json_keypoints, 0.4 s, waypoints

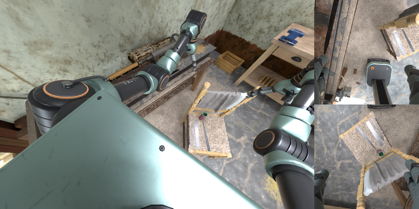R 657 -238 1162, 0 0 -100, 0 100 0, 126, tips 0 -75 146, 12 74 147, -12 74 147. L 657 238 1161, 0 0 -100, 0 -100 0, 126, tips 0 75 145, 12 -74 147, -12 -74 147. Camera 108 39 1630, 38 29 -88, 60 -80 0
{"right": {"points": [657.0, -237.8, 1282.2, 656.8, -310.8, 1162.2, 656.9, -164.7, 1162.1], "thumb": [0.0, -74.9, 145.6], "index": [11.5, 73.6, 146.8], "middle": [-11.5, 73.6, 146.8]}, "left": {"points": [657.0, 237.8, 1281.1, 657.0, 164.8, 1161.1, 656.9, 310.9, 1161.1], "thumb": [0.0, 75.2, 145.4], "index": [11.5, -74.1, 146.5], "middle": [-11.5, -74.1, 146.5]}}

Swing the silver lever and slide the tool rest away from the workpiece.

{"right": {"points": [657.0, -237.9, 1275.2, 656.8, -311.0, 1155.2, 656.9, -164.9, 1155.2]}, "left": {"points": [656.6, 237.6, 1274.1, 656.5, 164.5, 1154.1, 656.5, 310.6, 1154.1]}}
